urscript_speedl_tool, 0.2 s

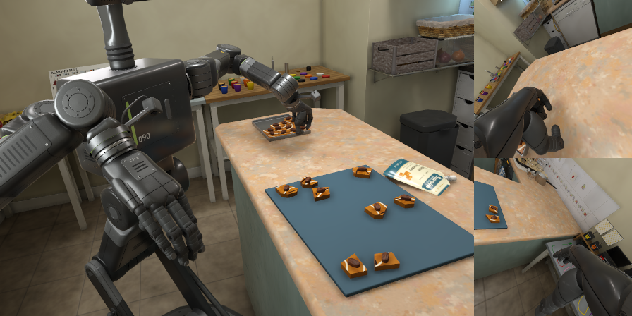R -138 325 447, 0 100 0, 79 0 -61, 96, tips 15 -12 123, 21 106 124, 4 106 125, -13 107 122, -28 104 102. L 198 495 1239, 0 100 0, -57 0 -82, 19, tips 17 -23 107, 17 -70 108, 7 -44 74, -10 -40 66, -22 -40 59. Base. Camera 1458, -4 42 91, 99 10 0

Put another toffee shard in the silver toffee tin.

speedl(in_tool([0.000, 0.000, 0.000, 0.00, 0.00, 0.00]), a=5) # right
rq_move(0) # right
set_thumb([0.000, 0.000, 0.000]) # right
set_index([0.000, 0.000, 0.000]) # right
set_middle([0.000, 0.000, 0.000]) # right
set_ring([0.000, 0.000, 0.000]) # right
set_little([0.000, 0.000, 0.000]) # right
speedl(in_tool([0.244, 0.160, 0.000, 0.01, -0.01, 0.65]), a=5) # left
rq_move(205) # left
set_thumb([0.000, 0.000, 0.000]) # left
set_index([0.000, 0.000, 0.000]) # left
set_middle([0.000, 0.000, 0.000]) # left
set_ring([0.000, 0.000, 0.000]) # left
set_little([0.005, 0.005, 0.003]) # left
set_base([0.000, 0.000, 0.00])
